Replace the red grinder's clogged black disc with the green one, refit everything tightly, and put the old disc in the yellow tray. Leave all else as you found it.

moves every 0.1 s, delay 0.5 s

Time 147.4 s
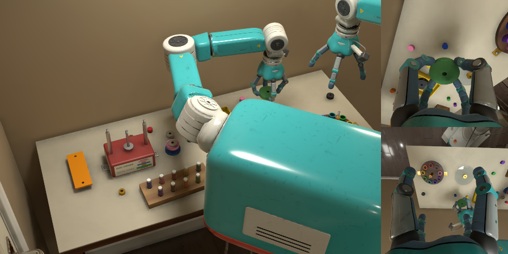C545 R601730537499600500408499540126t500427623i572500623m500572623r428500623e635660476 L558778569500600501599500515053t500532622i533500623m500466622r466500622e488729555

B500500501
B500500507
B500500517
B500500531
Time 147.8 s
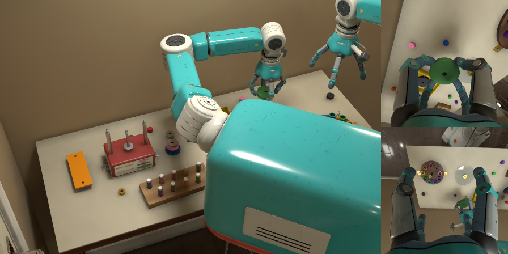C545 R601730537499600500408499540126t500427623i572500623m500572623r428500623e635660476 L557778569500600500599500515053t500532622i533500623m500466622r466500622e487729555

L498498498 B500501543
B500503552
L499499500 B500504560
R499499501 B500506568
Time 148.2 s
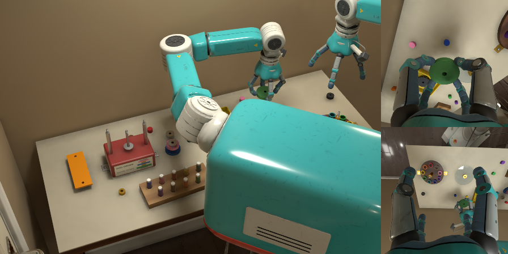C545 R599730538499600500408499538126t500427623i572500623m500572623r428500623e635660477 L555778569500600500599500517053t500532622i533500623m500466622r466500622e485729553

B500508572
B501511574
B500513572
B499516567
